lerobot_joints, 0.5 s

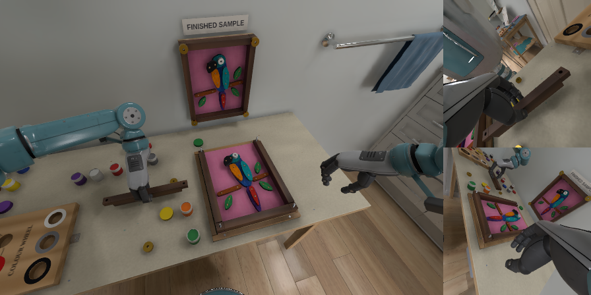R joints 102 88 -106 128 90 -43 -13, 400 -294 145, 0 0 -100, 65 76 0, 27, tips 15 26 125, 24 67 126, 6 68 125. L joints 82 40 -90 85 109 -96 -120, 421 221 68, 1 0 -100, 96 27 1, 16, tips 15 -32 124, 24 -62 125, 7 -63 125. Torso joints 264. Base. Head 0 49. Camera 164 0 556, 66 0 -75, 0 -100 0
{"right_j1.pos": 102.4, "right_j2.pos": 87.6, "right_j3.pos": -106.5, "right_j4.pos": 127.7, "right_j5.pos": 89.9, "right_j6.pos": -42.7, "right_j7.pos": -13.0, "right_grip.pos": 28, "right_thumb_x.pos": 14.9, "right_thumb_y.pos": 25.8, "right_thumb_z.pos": 124.9, "right_index_x.pos": 23.6, "right_index_y.pos": 67.3, "right_index_z.pos": 125.7, "right_middle_x.pos": 6.5, "right_middle_y.pos": 67.6, "right_middle_z.pos": 124.9, "left_j1.pos": 81.8, "left_j2.pos": 39.8, "left_j3.pos": -89.5, "left_j4.pos": 84.7, "left_j5.pos": 109.4, "left_j6.pos": -96.3, "left_j7.pos": -120.0, "left_grip.pos": 17, "left_thumb_x.pos": 15.0, "left_thumb_y.pos": -31.7, "left_thumb_z.pos": 124.0, "left_index_x.pos": 24.2, "left_index_y.pos": -62.4, "left_index_z.pos": 125.3, "left_middle_x.pos": 6.6, "left_middle_y.pos": -63.0, "left_middle_z.pos": 124.6, "t1.pos": 263.7, "forward.pos": 0.0, "left.pos": 0.0, "turn_left.pos": 0.0, "pan.pos": 0.0, "tilt.pos": 48.6}

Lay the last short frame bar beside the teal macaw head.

{"right_j1.pos": 102.4, "right_j2.pos": 87.6, "right_j3.pos": -106.5, "right_j4.pos": 127.7, "right_j5.pos": 89.8, "right_j6.pos": -42.7, "right_j7.pos": -13.0, "right_grip.pos": 28, "right_thumb_x.pos": 15.0, "right_thumb_y.pos": 25.2, "right_thumb_z.pos": 124.9, "right_index_x.pos": 23.6, "right_index_y.pos": 67.4, "right_index_z.pos": 125.7, "right_middle_x.pos": 6.4, "right_middle_y.pos": 67.6, "right_middle_z.pos": 124.8, "left_j1.pos": 83.7, "left_j2.pos": 40.0, "left_j3.pos": -86.8, "left_j4.pos": 84.6, "left_j5.pos": 113.0, "left_j6.pos": -96.5, "left_j7.pos": -112.4, "left_grip.pos": 1, "left_thumb_x.pos": 15.9, "left_thumb_y.pos": -39.1, "left_thumb_z.pos": 122.7, "left_index_x.pos": 23.6, "left_index_y.pos": -58.0, "left_index_z.pos": 124.2, "left_middle_x.pos": 6.4, "left_middle_y.pos": -59.4, "left_middle_z.pos": 123.1, "t1.pos": 263.6, "forward.pos": 0.0, "left.pos": 0.0, "turn_left.pos": 0.0, "pan.pos": -0.1, "tilt.pos": 48.6}
